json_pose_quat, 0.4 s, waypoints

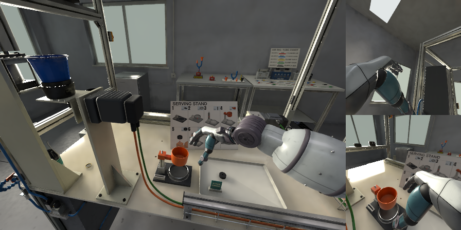R 740 -4 165, -9 47 -88, 94 33 7, 96, tips 21 -1 153, 30 116 155, 6 116 155. L 294 619 769, 93 27 -25, 0 -68 -73, 119, tips 21 14 152, 30 -130 154, 6 -130 154. Base. Head 10 27. Camera 230 16 600, 88 15 -45, 17 -98 0
{"right": {"position": [0.740, -0.004, 0.165], "rotation": [0.178, -0.553, -0.796, -0.171], "gripper": 0.096, "thumb": [0.021, -0.001, 0.153], "index": [0.030, 0.116, 0.155], "middle": [0.006, 0.116, 0.155]}, "left": {"position": [0.294, 0.619, 0.769], "rotation": [0.328, -0.759, 0.224, -0.516], "gripper": 0.119, "thumb": [0.021, 0.014, 0.152], "index": [0.030, -0.130, 0.154], "middle": [0.006, -0.130, 0.154]}, "base": [0.000, 0.000, 0.000], "head": [0.174, 0.472]}

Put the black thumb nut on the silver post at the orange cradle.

{"right": {"position": [0.748, -0.059, 0.146], "rotation": [0.114, -0.367, -0.917, -0.107], "index": [0.030, 0.116, 0.154], "middle": [0.006, 0.116, 0.154]}, "left": {"position": [0.294, 0.620, 0.769], "thumb": [0.021, 0.013, 0.152]}}
